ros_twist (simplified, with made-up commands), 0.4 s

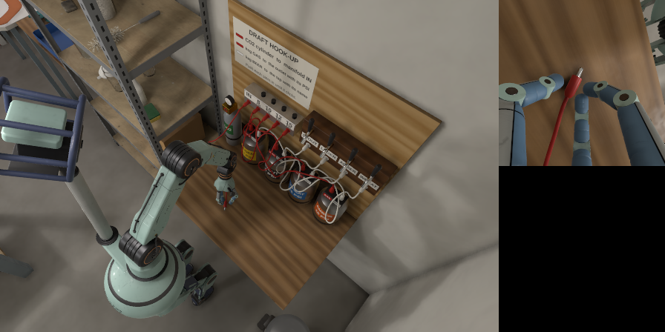R 358 -11 42, -38 -22 -90, -60 80 6, 20, tips 0 -34 146, 9 5 147, -9 5 147. Base. Camera 4 -505 1444, 36 33 -87, 68 -74 0

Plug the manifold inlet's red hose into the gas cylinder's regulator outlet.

twist: {linear: {x: -0.006, y: 0.019, z: -0.053}, angular: {x: -0.18, y: 0.23, z: -0.01}}
gripper: {position: 0.020}
thumb: {thumb_x: 0.000, thumb_y: 0.000, thumb_z: 0.000}
index: {index_x: 0.000, index_y: 0.000, index_z: 0.000}
middle: {middle_x: 0.000, middle_y: 0.000, middle_z: 0.000}
cmd_vel: {linear: {x: 0.000, y: 0.000}, angular: {z: 0.000}}
